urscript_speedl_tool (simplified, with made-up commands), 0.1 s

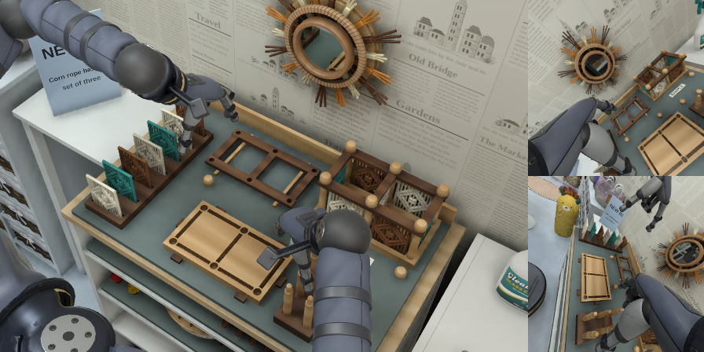R 61 899 588, -1 100 0, -37 0 93, 72, tips 15 -12 123, 15 105 124, 6 44 75, -10 40 67, -21 39 60. L -89 803 787, 0 100 0, -68 0 -74, 96, tips 15 12 123, 24 -105 124, 6 -106 125, -10 -40 67, -21 -39 60. Base. Camera 1931, 1 76 65, 100 -1 0

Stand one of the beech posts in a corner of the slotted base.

right: speedl(in_tool([0.005, 0.000, -0.006, 0.05, -0.03, -0.01]), a=5)
right: rq_move(64)
right: set_thumb([0.000, 0.000, 0.000])
right: set_index([0.000, 0.000, 0.000])
right: set_middle([0.000, 0.000, 0.000])
right: set_ring([0.000, 0.000, 0.000])
right: set_little([0.000, 0.000, 0.000])
left: speedl(in_tool([0.000, 0.000, 0.000, 0.00, 0.00, 0.00]), a=5)
left: rq_move(0)
left: set_thumb([0.000, 0.000, 0.000])
left: set_index([0.000, 0.000, 0.000])
left: set_middle([0.000, 0.000, 0.000])
left: set_ring([0.000, 0.000, 0.000])
left: set_little([0.000, 0.000, 0.000])
set_base([0.000, 0.000, 0.00])
